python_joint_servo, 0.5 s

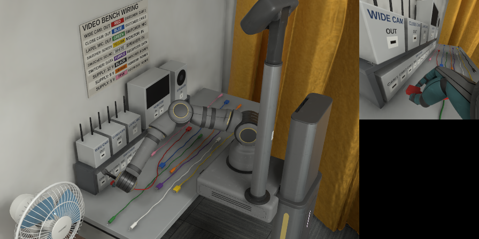R joints -24 73 47 77 84 -94 15, 474 294 68, 64 5 -77, 7 -100 0, 8, tips 13 25 104, 13 53 105, 5 38 52. Torso joints 590. Base. Camera -454 1285 1174, 46 -72 -52, -84 -54 0
arm.servo_j([-0.418, 1.274, 0.828, 1.352, 1.463, -1.644, 0.269])
arm.gripper.move(0.008)
arm.move_thumb(0.013, 0.025, 0.104)
arm.move_index(0.013, 0.053, 0.105)
arm.move_middle(0.005, 0.038, 0.052)
torso.move(0.590)
base.move(0.000, 0.000, 0.000)

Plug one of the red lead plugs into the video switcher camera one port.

arm.servo_j([-0.464, 1.393, 0.785, 1.117, 1.457, -1.619, 0.198])
arm.gripper.move(0.000)
arm.move_thumb(0.014, 0.037, 0.101)
arm.move_index(0.015, 0.041, 0.102)
